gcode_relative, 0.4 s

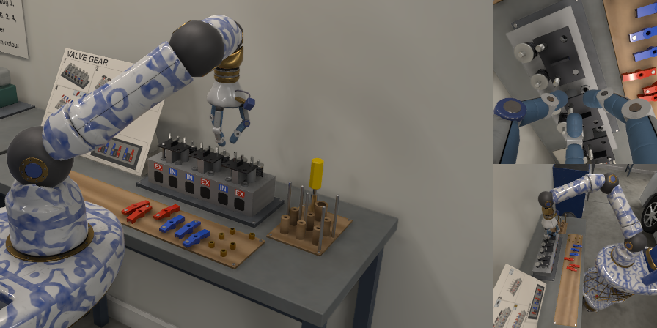R 547 -74 180, 0 0 -100, -64 77 0, 20, tips 0 -18 146, 16 9 146, -16 9 146. Base. Camera -567 -798 737, 78 46 -43, 52 -85 4

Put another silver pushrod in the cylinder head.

G91 G1 X3.2 Y-114.0 Z-18.5 A0.6 B0.1 C-6.2 S20.2
